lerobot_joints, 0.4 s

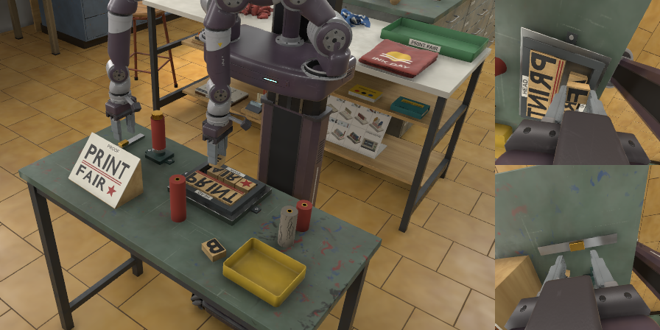R joints 36 39 58 75 -1 8 54, 321 -380 64, -1 0 -100, -100 -2 1, 49. L joints -47 43 39 100 5 -2 -41, 263 -30 92, 0 0 -100, -99 -12 0, 41. Torso joints 839. Base. Camera 1274 763 937, -69 -46 -56, -59 81 5
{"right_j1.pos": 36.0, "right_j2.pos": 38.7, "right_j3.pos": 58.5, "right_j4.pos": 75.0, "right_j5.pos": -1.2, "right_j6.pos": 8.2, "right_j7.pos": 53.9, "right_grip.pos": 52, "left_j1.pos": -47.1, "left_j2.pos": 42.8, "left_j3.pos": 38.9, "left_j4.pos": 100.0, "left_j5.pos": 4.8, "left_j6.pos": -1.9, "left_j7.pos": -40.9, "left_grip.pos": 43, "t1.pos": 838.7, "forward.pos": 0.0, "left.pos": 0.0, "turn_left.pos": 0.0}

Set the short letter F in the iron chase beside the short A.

{"right_j1.pos": 36.0, "right_j2.pos": 38.6, "right_j3.pos": 58.5, "right_j4.pos": 75.1, "right_j5.pos": -1.1, "right_j6.pos": 8.2, "right_j7.pos": 53.8, "right_grip.pos": 52, "left_j1.pos": -51.4, "left_j2.pos": 47.1, "left_j3.pos": 36.4, "left_j4.pos": 93.4, "left_j5.pos": 1.4, "left_j6.pos": 2.7, "left_j7.pos": -40.2, "left_grip.pos": 33, "t1.pos": 838.8, "forward.pos": 0.1, "left.pos": -0.1, "turn_left.pos": 0.0}
